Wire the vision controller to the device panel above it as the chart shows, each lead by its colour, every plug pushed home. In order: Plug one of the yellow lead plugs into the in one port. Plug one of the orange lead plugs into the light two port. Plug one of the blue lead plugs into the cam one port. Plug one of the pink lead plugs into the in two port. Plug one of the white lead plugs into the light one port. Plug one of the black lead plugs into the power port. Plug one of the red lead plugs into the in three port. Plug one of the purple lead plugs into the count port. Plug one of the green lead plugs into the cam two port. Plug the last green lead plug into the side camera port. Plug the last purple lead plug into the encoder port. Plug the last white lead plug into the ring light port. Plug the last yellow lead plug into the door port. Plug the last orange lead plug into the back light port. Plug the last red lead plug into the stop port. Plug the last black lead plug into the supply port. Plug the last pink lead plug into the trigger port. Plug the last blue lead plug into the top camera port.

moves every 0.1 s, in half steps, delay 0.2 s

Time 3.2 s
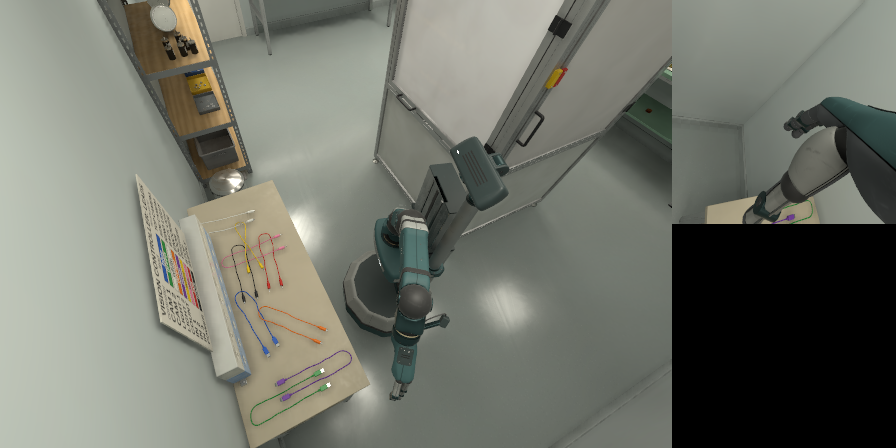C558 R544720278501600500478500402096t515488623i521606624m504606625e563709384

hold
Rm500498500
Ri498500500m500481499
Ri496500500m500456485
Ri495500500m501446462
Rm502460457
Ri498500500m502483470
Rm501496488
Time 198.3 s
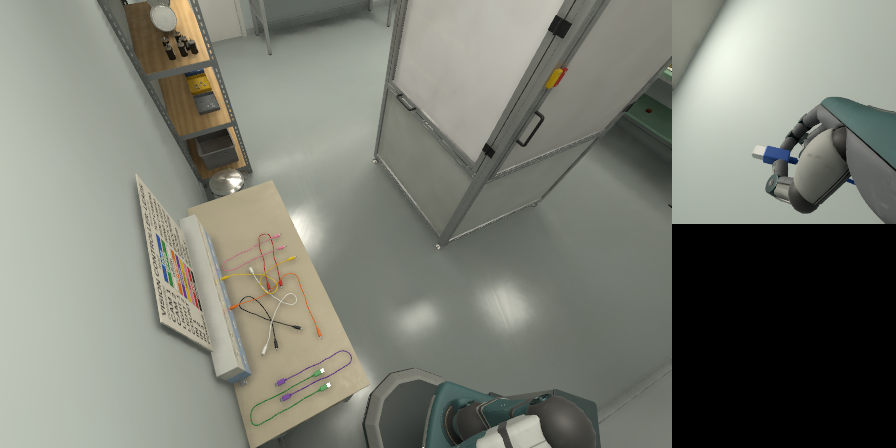C558 R499652199491424436416471546005t517533607i518559609m507545562e599661248

hold
hold
hold
hold
hold
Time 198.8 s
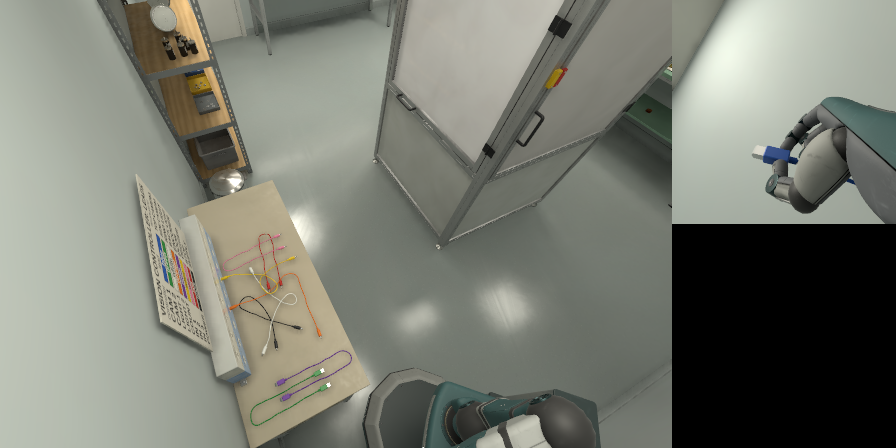C558 R499652199491424436416471546005t517533607i518559609m507545562e599661248

hold
hold
hold
hold
Rt502513493i503486491
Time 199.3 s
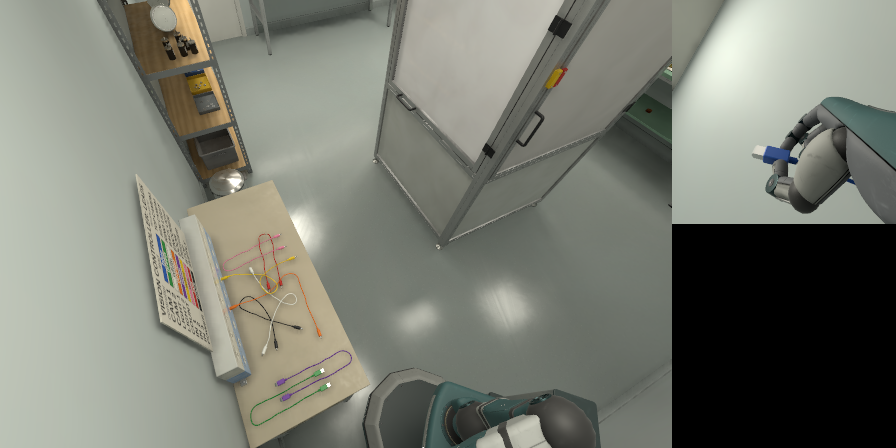C558 R499652199491424436416471546005t517533607i518559609m507545562e599661248

hold
hold
hold
hold
hold
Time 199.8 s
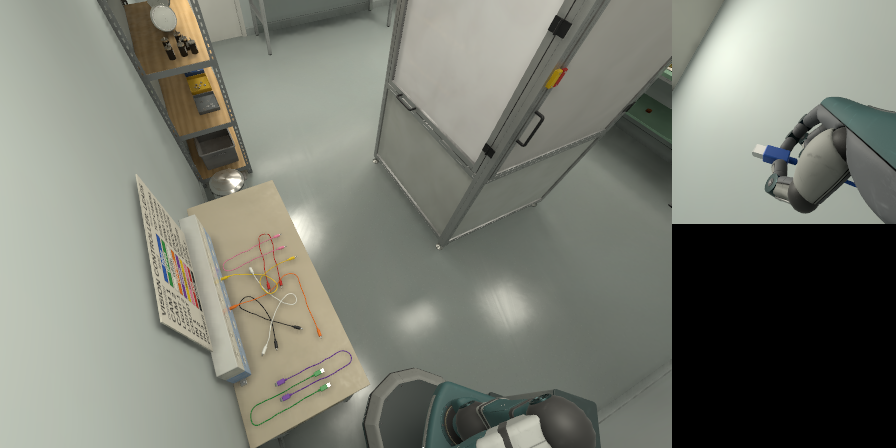C558 R499652199491424436416471546005t517533607i518559609m507545562e599661248

hold
hold
hold
hold
hold
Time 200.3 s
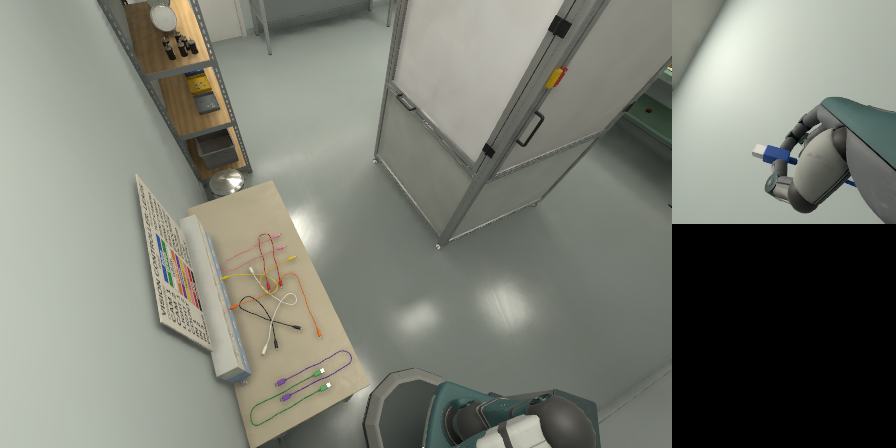C558 R499652199491424436416471546005t517533607i518559609m507545562e599661248

hold
hold
R496500512501504497500
R490500523502506495500
R488500535503510492500
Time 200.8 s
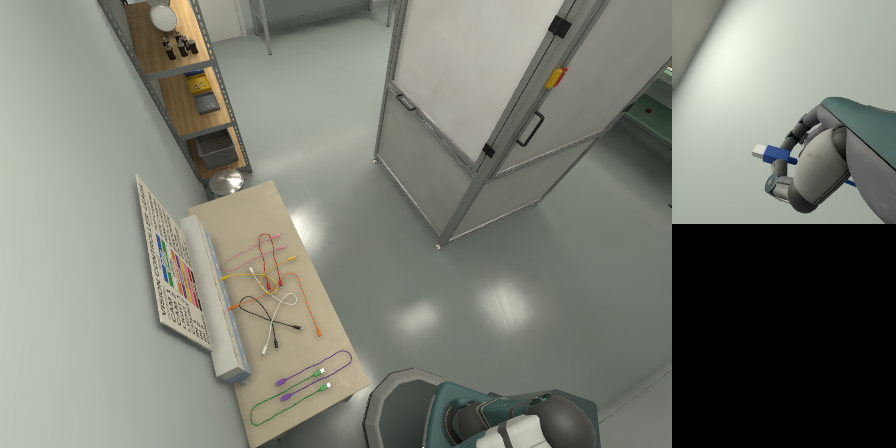C558 R499652200490424435416472546005t517533607i518559609m507545562e600661248

R483502543503512490500
R478502554504514488500
R475502562505518485500
R474502569504520483500
R472500571502520484500
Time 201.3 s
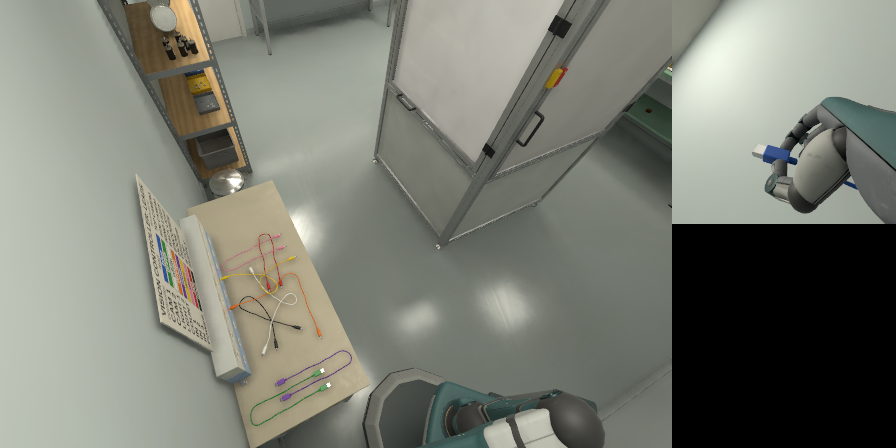C558 R493653212475428435420478555005t517533607i518559609m507545562e605661249

R471500572502520484500
R469500575502520484500
R471502574500518485500
R471502572500518485500
R471502572500518485500
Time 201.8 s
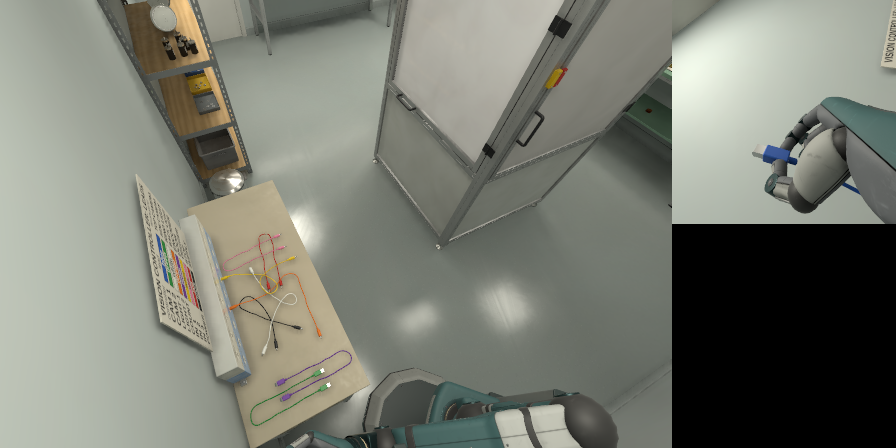C558 R485654230454435439428487568005t517533607i518559609m507545562e610661248

R471500574500518485500
R471500574498518484500
R469500575498518484500
R471500574499516486500
R471502572499516486500
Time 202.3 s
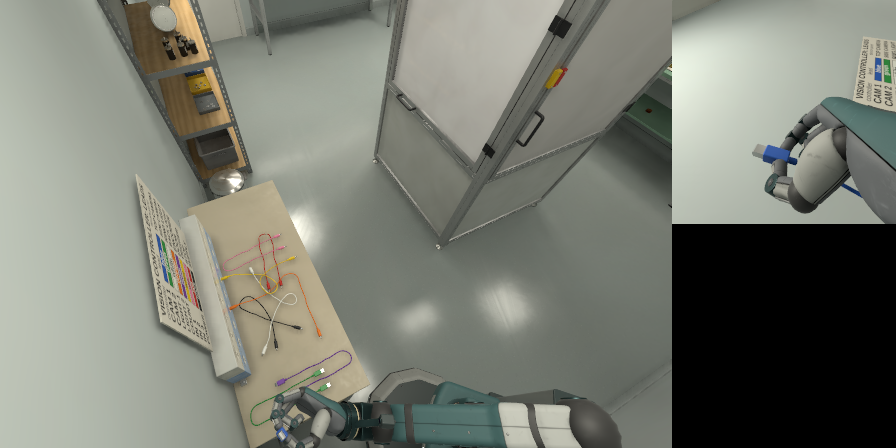C558 R476654248437443448438497579005t518533607i518559609m507545562e610661246

R471502572499516486500
R471500574499516486500
R473500573497514486500
R473502573496514484500
R476502574496514484500
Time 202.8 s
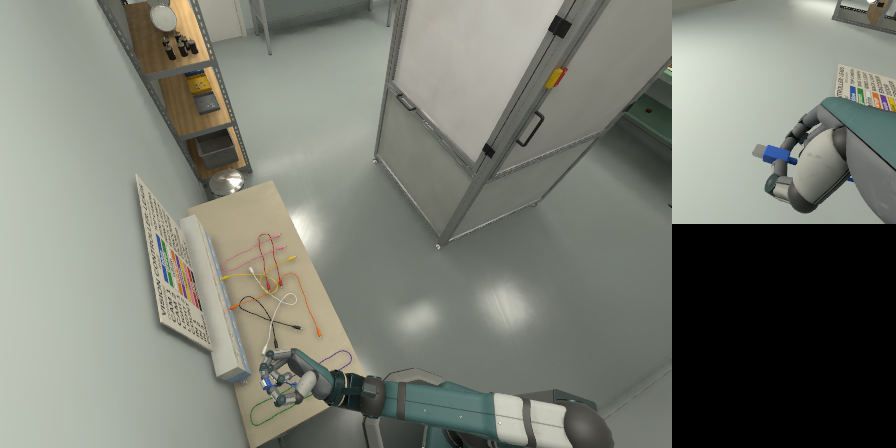C558 R468655266423451458450505586005t517533607i518559609m507545562e605661246

R478500575497514486500
R478500575495514487500
R480502575495514487500
R483506571496512489500
R485510566496512489500
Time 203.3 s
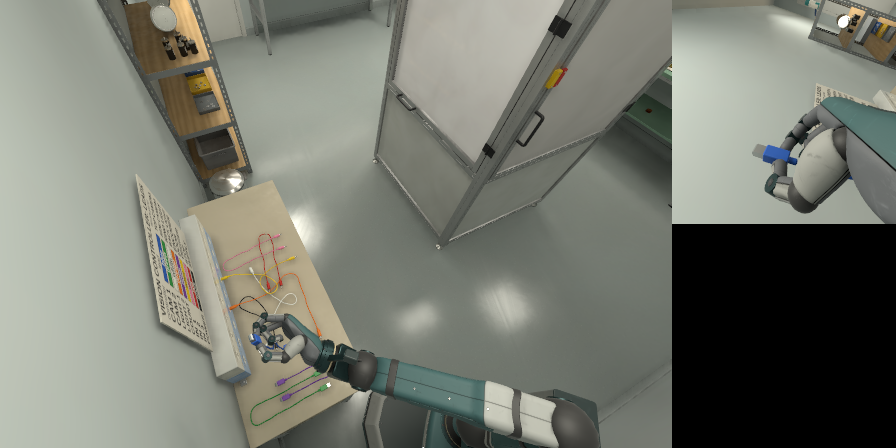C558 R461656286413461470462514591005t517533607i518559609m507545562e599661247

R487518555496510491500
R491526542497508493500
R495534530498506494500
R496540523499504496500
R498544512
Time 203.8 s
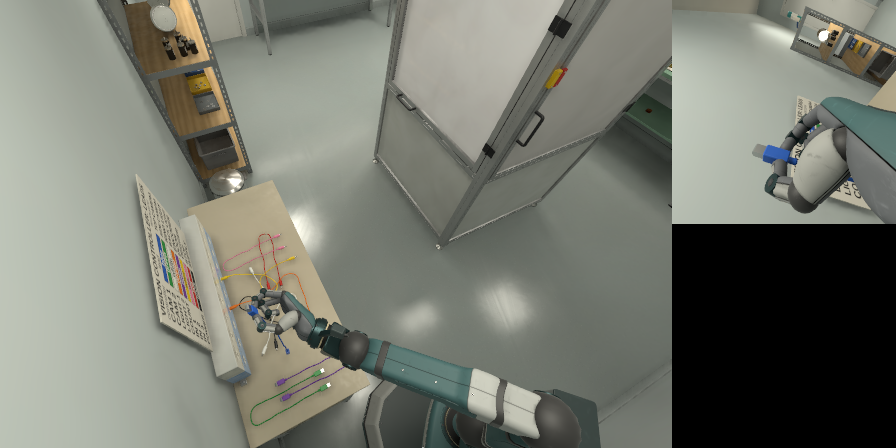C558 R457662298408467477470519593005t517533607i518559609m507545562e593661249

R500542504
R501532502
R500524500
R500516500
R500510500
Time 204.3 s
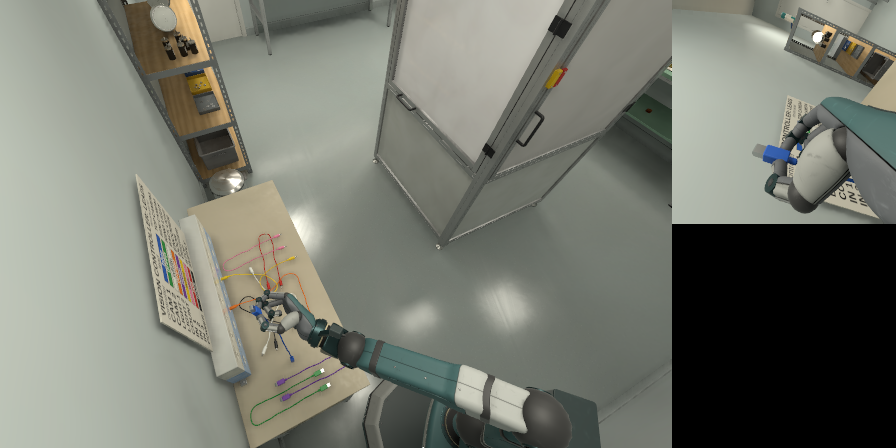C558 R457672300408468478471520594005t517533607i518559609m507545562e590661250

R500506500
hold
R500502500t500513493
hold
R500502500
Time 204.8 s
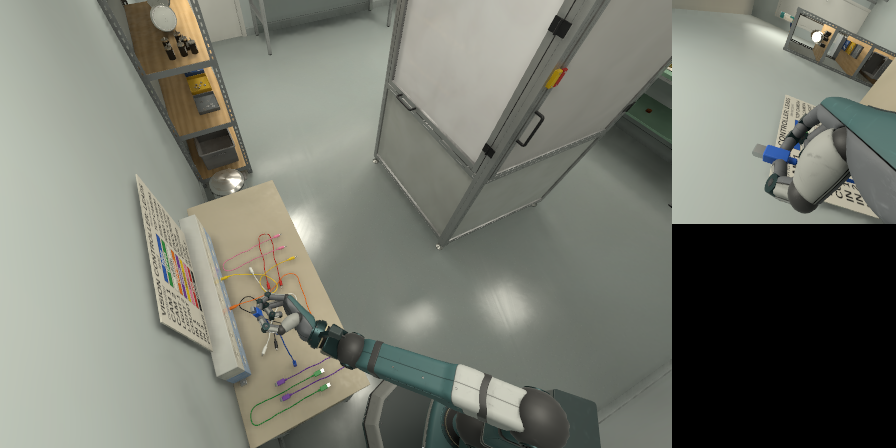C558 R457673300408468478471520594005t517533607i518559609m507545562e590661251

hold
R500502500
hold
R500502500
R500502500
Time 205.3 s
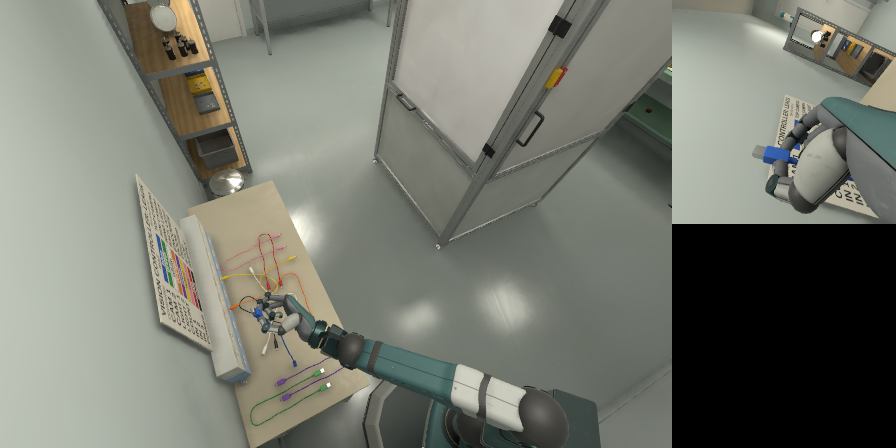C558 R457674300408468478471520594005t517533607i518559609m507545562e590661251

R500502500
hold
R500502500
R501504502
R504506505
R508510510500502500500
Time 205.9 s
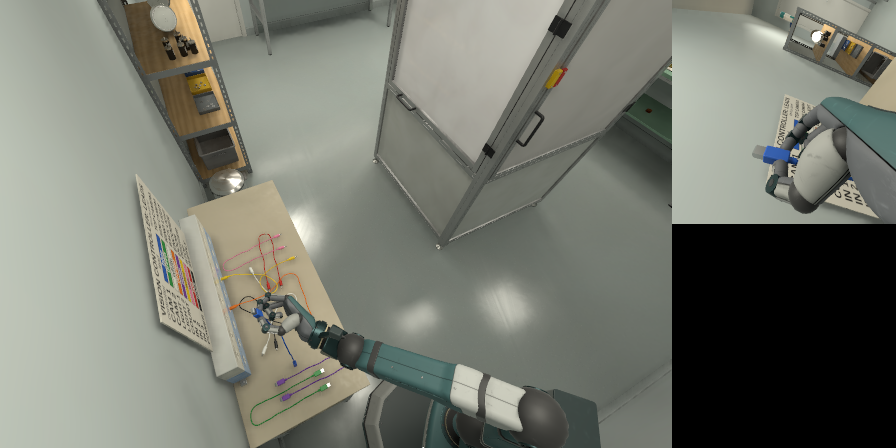C558 R457675300408468478471520594005t517533607i518559609m507545562e589661251

R514520520501504497500
R519528531501508497500
R525538542501510497500
R531546550501512497500
R537554561501514497500
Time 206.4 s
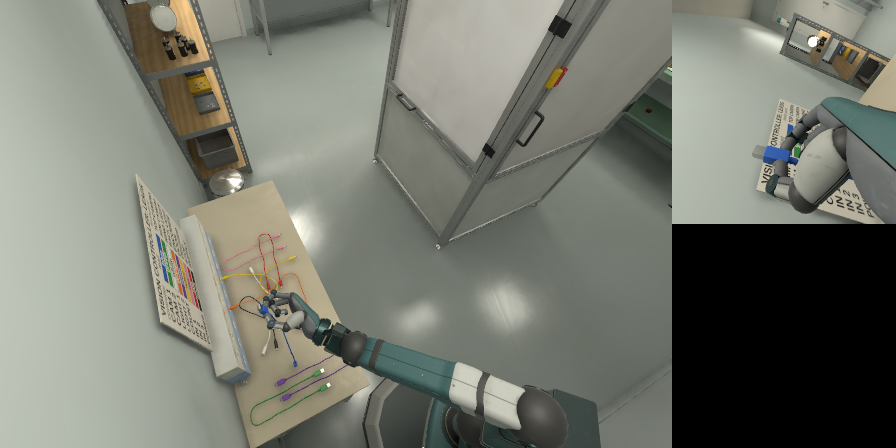C558 R460680305407469482475519595005t517533607i518559609m507545562e589661251

R542558567500516496500
R544560568502516495500
R544560568502516495500
R545562570501518493500
R543560571501518493500
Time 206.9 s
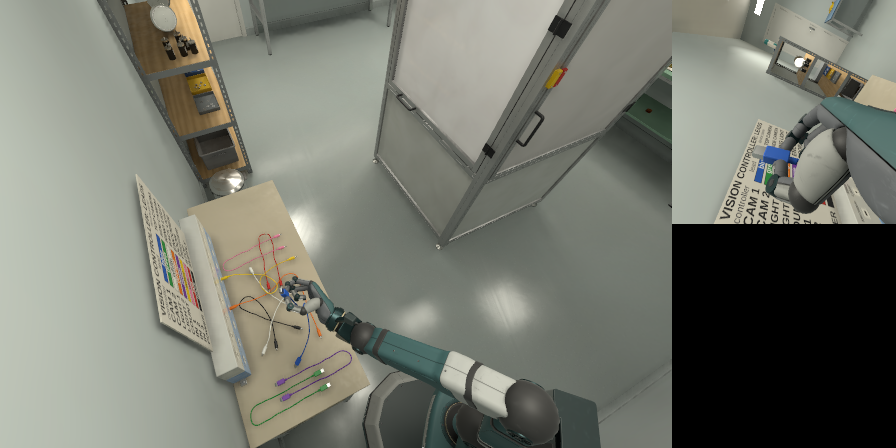C558 R470695322404473494489518598005t517533607i518559609m507545562e586662255

R543560571501516491500
R545560570501516491500
R545560570500516489500
R544560568500516489500
R540560564502514488500
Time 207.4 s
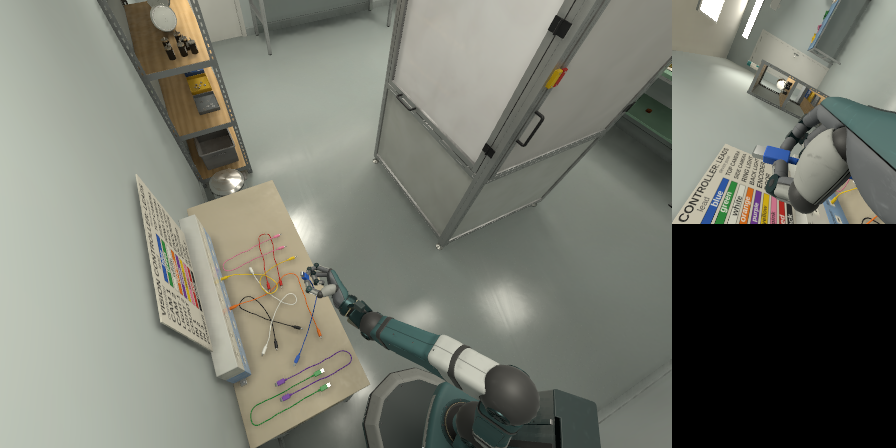C558 R482712341402480509505517598005t517533607i518559609m507545562e580664263

R536560557501512487500
R521560543500510485500
R510558526499504486500
R505538513499502492500
hold
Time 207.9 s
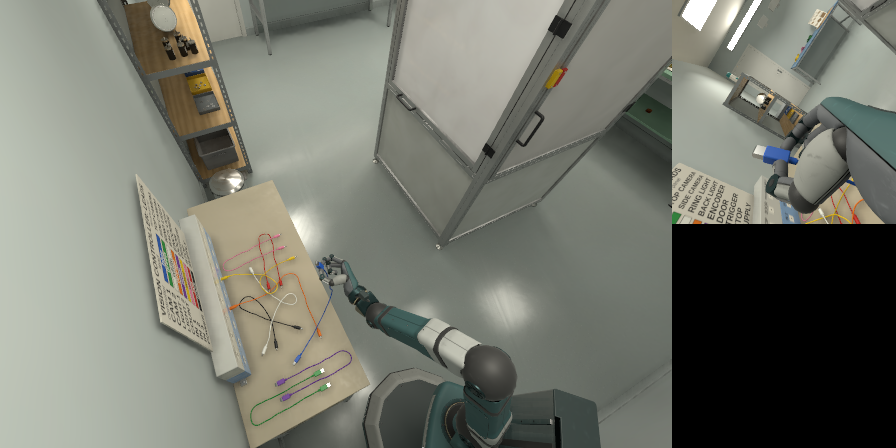C558 R489728355402492519518515597005t517533607i518559609m507545562e575668272

hold
hold
hold
R488528492501498491500
R476554482502494482500
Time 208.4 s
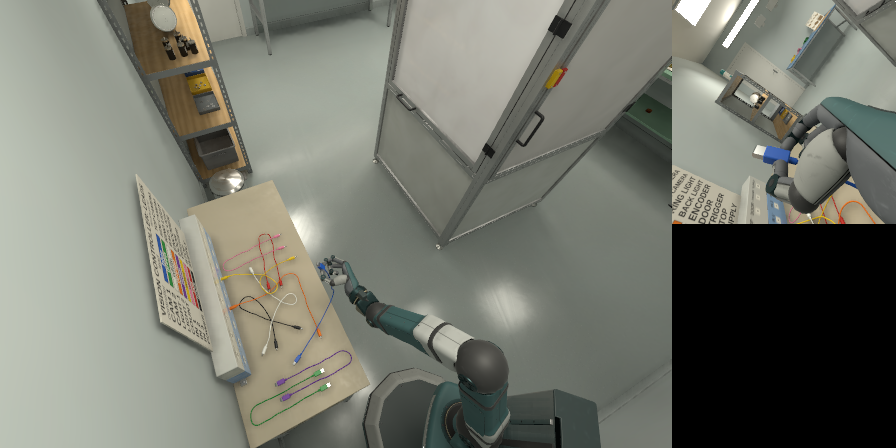C558 R490732356402494520519515597005t517533607i518559609m507545562e575668273

R460566471501490480500
R452568461501488480500
R448568452500486478500
R446568451502484478500
R445566449502484478500
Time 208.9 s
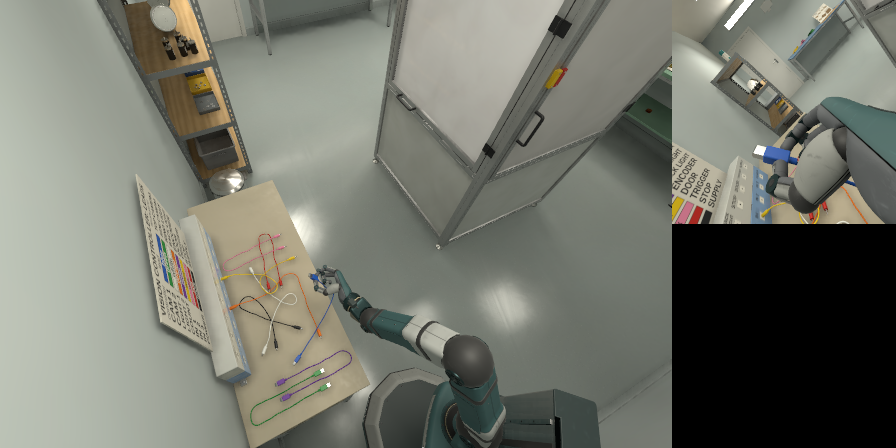C558 R481747349401509512513511599005t517533607i518559609m507545562e566672277

R445566449502482478500
R445568449504482477500
R446568451506482476500
R446566451505482474500
R445566449505480474500
